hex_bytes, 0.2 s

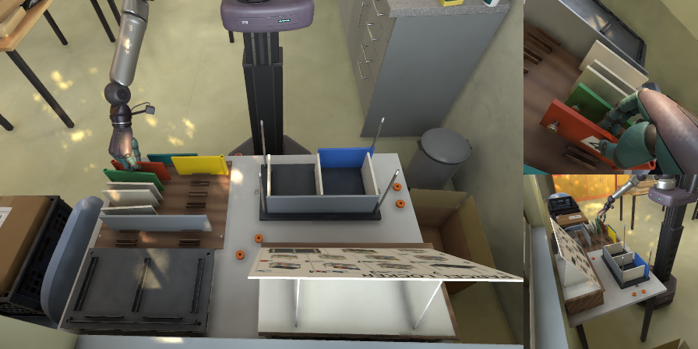R -484 816 641, 0 100 0, -8 0 -100, 13, tips 15 33 124, 24 61 126, 6 61 126, -10 40 66, -21 39 60. Base. Camera 917, -5 82 57, 100 6 0

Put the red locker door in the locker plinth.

80E8047FF800800800DDD800800800800800800800800800800800800800800800800800800
